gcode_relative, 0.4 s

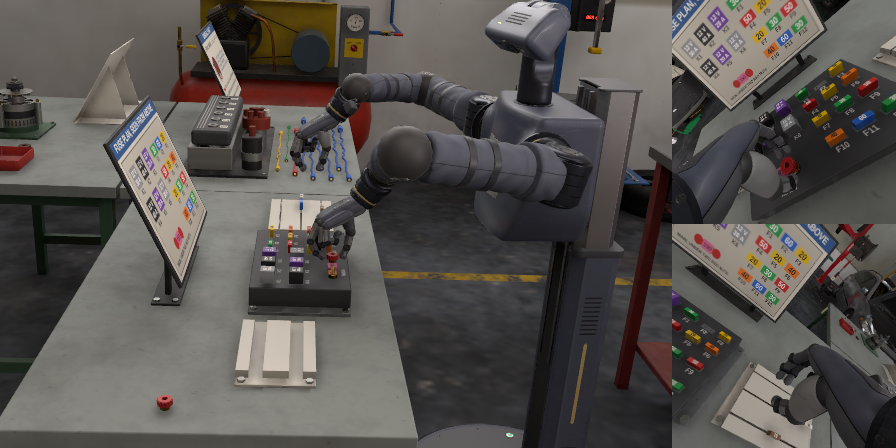R 480 -320 983, 0 0 -100, 100 -7 0, 23, tips 14 28 124, 24 66 125, 6 65 125, -10 40 66, -22 39 60. L 457 5 885, -1 -1 -100, -100 6 0, 30, tips 15 -25 125, 24 -69 126, 6 -69 125, -10 -41 66, -21 -39 59. Base. Camera 657 1616 1554, -12 -93 -35, -99 11 5

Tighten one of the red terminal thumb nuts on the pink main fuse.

T1 G91 G1 X0.0 Y0.0 Z0.0 A0.0 B0.0 C0.0 S22.5
T2 G91 G1 X-0.1 Y0.1 Z1.1 A-0.1 B-0.3 C45.3 S22.4
T2 M100 (thumb) -0.1 -7.0 0.0
T2 M100 (index) -0.1 5.4 0.0
T2 M100 (middle) 0.0 4.1 1.0
